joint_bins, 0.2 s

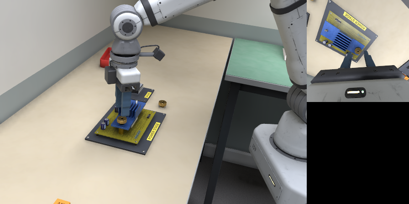R joints -6 26 92 0 63 167, 609 60 98, -1 0 -100, -32 95 1, 38. Torso joints 366. Base. Camera 620 831 540, -10 -87 -48, -99 6 9

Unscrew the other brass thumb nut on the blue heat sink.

128 129 130 128 125 128 87 128 128 128 128
